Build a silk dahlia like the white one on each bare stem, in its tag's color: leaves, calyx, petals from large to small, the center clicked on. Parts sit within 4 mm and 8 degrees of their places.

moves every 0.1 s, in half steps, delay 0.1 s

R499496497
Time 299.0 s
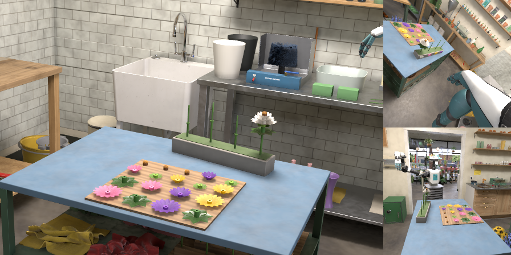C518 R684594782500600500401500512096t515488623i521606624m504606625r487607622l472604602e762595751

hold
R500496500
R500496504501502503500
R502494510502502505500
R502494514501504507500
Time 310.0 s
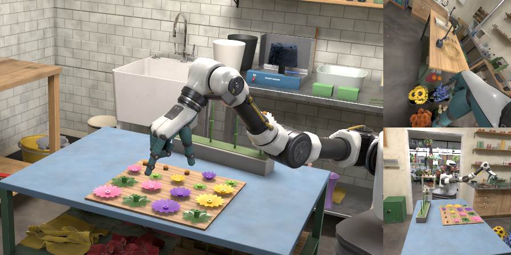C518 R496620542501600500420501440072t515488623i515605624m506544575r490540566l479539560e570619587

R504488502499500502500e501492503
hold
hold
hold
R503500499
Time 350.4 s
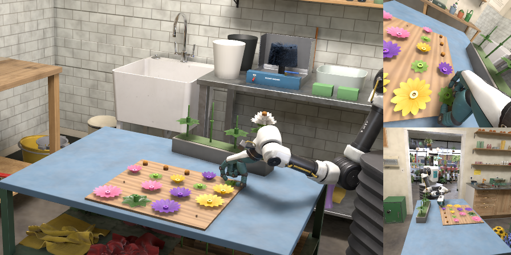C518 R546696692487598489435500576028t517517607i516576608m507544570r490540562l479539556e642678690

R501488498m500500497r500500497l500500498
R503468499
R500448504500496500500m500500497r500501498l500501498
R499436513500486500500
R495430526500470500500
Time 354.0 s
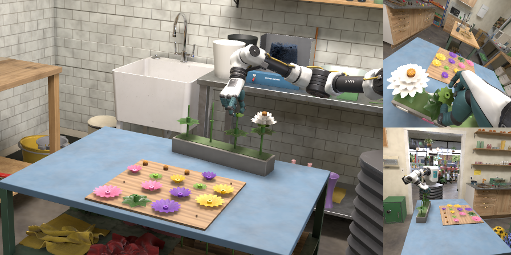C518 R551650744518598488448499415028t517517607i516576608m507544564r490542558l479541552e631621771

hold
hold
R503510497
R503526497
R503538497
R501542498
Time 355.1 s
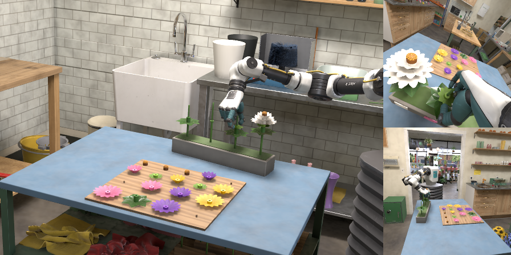C518 R551662744518598488448499415028t516517607i516576608m507544564r490542558l479541552e632624771

Rt499494504i499506504
Rt499495505i499506506m500499505r500500503l500500502
Rm500500506r500500504l500499503
Rt500499502m500500506r500499503
R503484499m500500506r500500502l501498503
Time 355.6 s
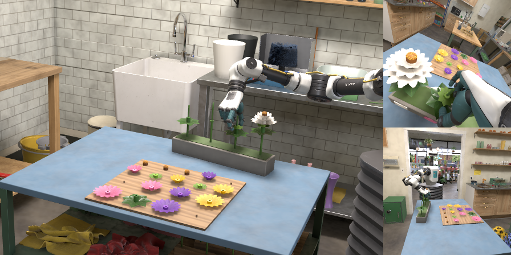C518 R551662744518598488448499414037t515511612i515583614m507544568r490541560l478540554e632625770

R503464499r500500502l501498503
R503440497r500500502
R503420497r500500502l500500502
R499414488r500500502
R488418473r500500502
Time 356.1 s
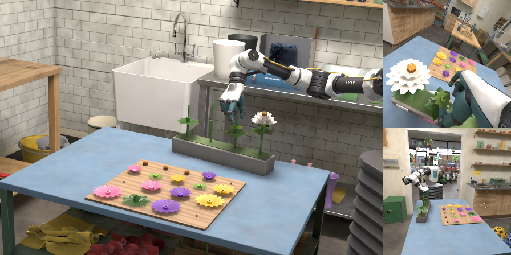C518 R551654744518598488448499414037t516511613i515583614m507544574r490541563l479538558e631622771

R473442444500506500500l500501501
R458468415502516501500r500499501
R448488393502522501500r500499501
R444496386502522501500
R443496384502520501500
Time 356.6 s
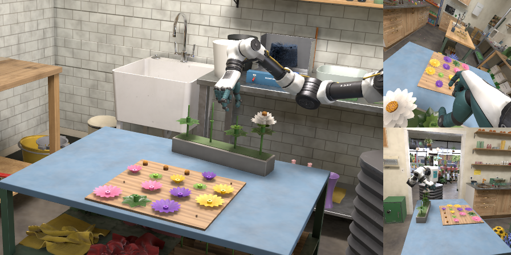C518 R543640729517598487441500419037t516511613i515583614m507544574r490540566l478539559e618630758

R443496384502520501500
R444496388501520503500
R445496389501520503500
R446508392501522503500
R449528395502524501500
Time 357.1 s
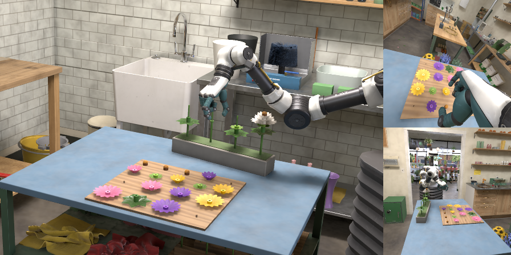C518 R528640700514598485428500431037t516511613i515583614m507544574r490540566l478539559e602639727

R460560415504524502500
R475592444504524502500
R488618473503524503500
R497624492501522503500
R503622499501520503500
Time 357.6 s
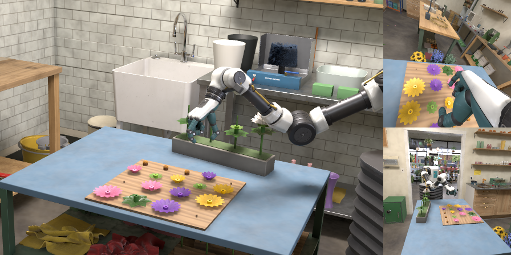C518 R519657682510598485415501447037t516511613i515583614m507544574r490540566l478539559e603647707

R504618502502518501500
R503602499502516501500
R503572497501512503500
R503542499501508503500
R504518500
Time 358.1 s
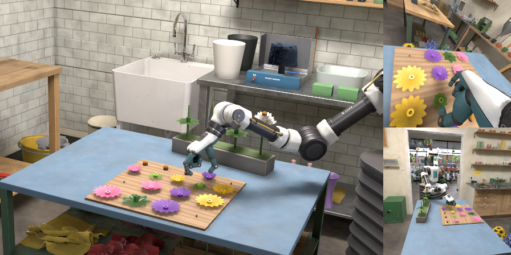C518 R519685682507598484408500460037t516511613i515583614m507544574r490540566l478539559e613660706

hold
hold
hold
R501508498
R501522498
R503528499
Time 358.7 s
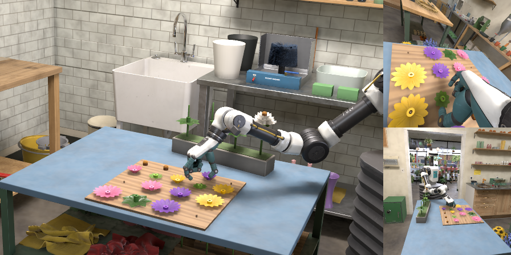C518 R519688682506599484408500462037t516511613i515583614m507544574r490540566l478539559e614661706

R504524500
R503520499
R503518499t500504495i501495493
R503508499t500505494
R503504499i500495495
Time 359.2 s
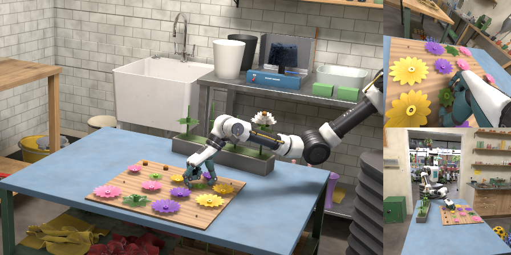C518 R519694682507598484408500462037t516511613i515583614m507544574r490540566l478539559e616662705

Rt500504498i500496499
R503500499500498500500t500501500i500499500
Rt501504499i501497499m500500499r500500499l500500499
R503498499500500500500t501504499i501496499m500500497r500500497l501500497
R503498499500502500500t500505499
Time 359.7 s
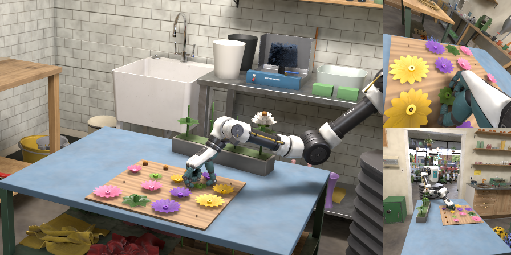C518 R519696682507598484408500461028t516517607i516577608m507544574r490540566l478539559e616662705

Ri500495499m500500497r500500497
Rm500500497r500500497l500500498
Rm500500497l500500498
Rm500500497r500500497l500500498
R503486499m500500497l501501498
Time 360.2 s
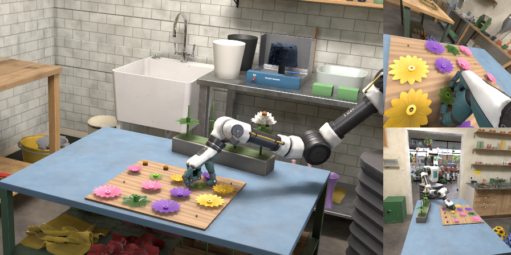C518 R519696682507598484408500462028t516517607i516577608m507544569r490540561l479539555e616662705

R503466499
R501438498m500501498r500501498l500501498
R501414498
R502398501
R503392503m500500499r499502499l500501499
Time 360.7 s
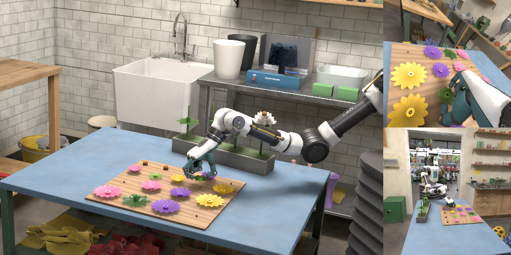C518 R519686682506598484408500462028t516517607i516576608m507545565r490541558l479541553e614660706

R499394513
R491402529
R481410551500506500500
R474422576500516500500
R466430597500524500500
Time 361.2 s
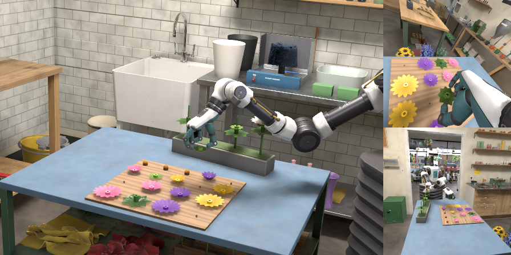C518 R517662688506599484407500463028t516517607i516576608m507545564r490542557l478542552e606651709

R463440609500526500500
R460446611500524500500
R460450611500522500500
R459448613502522501500
R462448612502524501500
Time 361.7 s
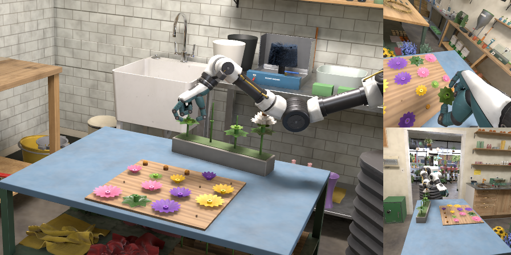C518 R507648711504598483402500481028t516518607i516576608m507545564r490542557l478542552e599636720

R467454606502524501500
R474462600501524503500
R482472597501524503500
R498488605502524501500
R518508614502522501500
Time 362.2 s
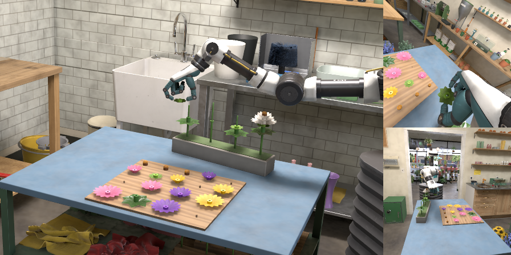C518 R497638741500598482400500503028t516518607i516576608m507545564r490542557l478542552e593614724

R539530612502522501500
R549542600502520501500
R546538572502516501500
R537526548502512501500
R521512521
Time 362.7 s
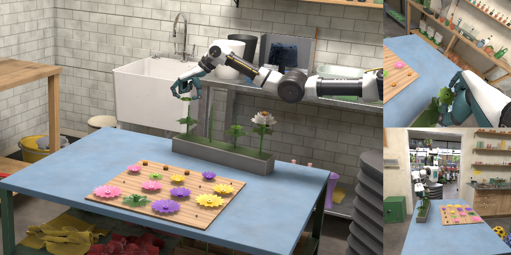C518 R504645768496598483402500521028t516518607i516576608m507545564r490542557l478542552e599619737

R509502504500502500500
hold
hold
hold
hold
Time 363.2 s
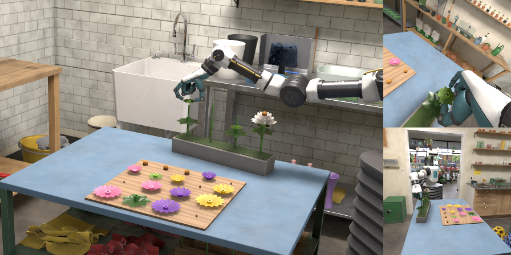C518 R506647770496599483403500523028t516518607i516576608m507545564r490542557l478542552e601621740

hold
R510494498
hold
R507496499
hold
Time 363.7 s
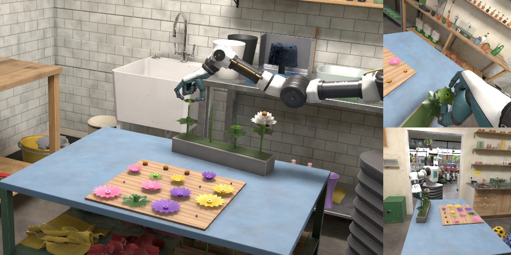C518 R507647771496599483403500523028t516518607i516576608m507545564r490542557l478542552e602622740

hold
hold
R505502498495500502500
R503506497492500503500
R505510498
R503510497497500501500
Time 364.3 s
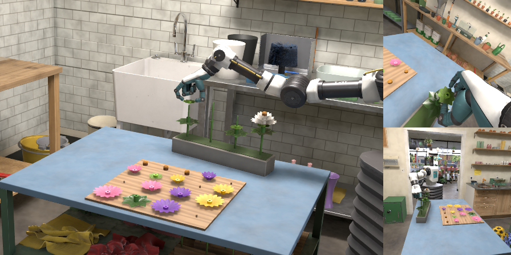C518 R506648771495598480403500523028t516518607i516576608m507545564r490542557l478542552e602622741

R505508498
R503506497
hold
hold
R505496498
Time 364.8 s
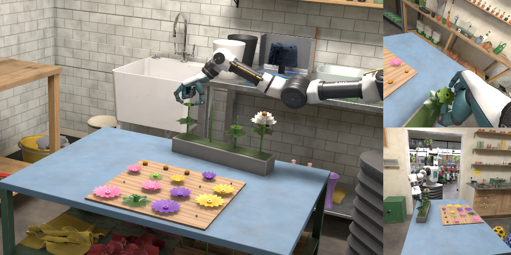C518 R506651770495598479403500523028t516517607i516576608m507545564r490542557l478542552e603623741

hold
hold
R505510498
R505524498
R505538498
R503540497
